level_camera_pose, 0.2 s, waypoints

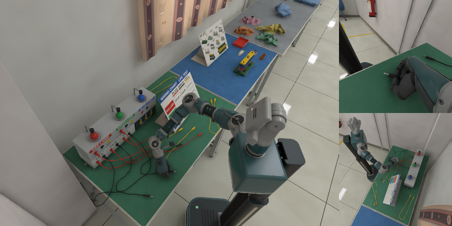R 63 1247 589, 45 89 -2, -2 -1 -100, 0, tips 18 35 105, 20 56 107, 7 44 68, -10 40 61, -21 39 55. Base. Camera 1249, 4 76 65, 100 -5 0
R516812397545589498498499400000t500500500i500500500m500500500r500500500l500500500 B500500500

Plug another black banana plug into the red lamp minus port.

R515808397t500503499i500496498m500500497r500501498l500501498
